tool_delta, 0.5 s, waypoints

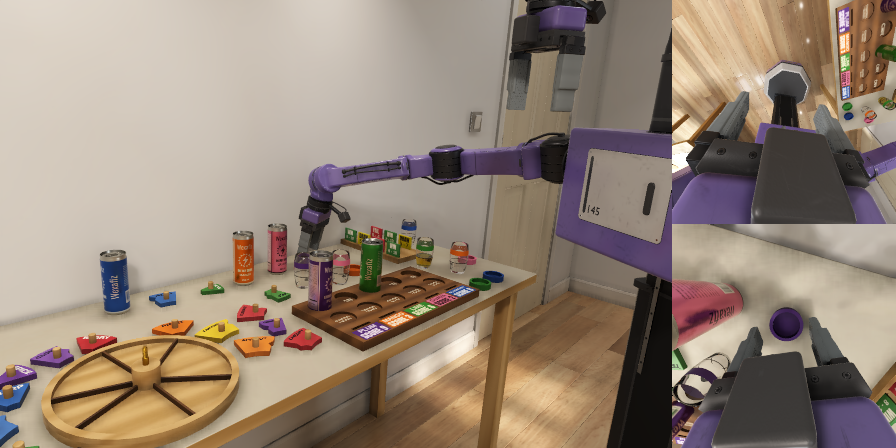R -65 411 1323, -21 97 8, 37 0 93, 68. L 295 -9 725, 0 100 0, -24 0 97, 94. Base. Camera 466, 1 25 97, 100 -4 0

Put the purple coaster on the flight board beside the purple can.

R490502530500500500504 B500500500
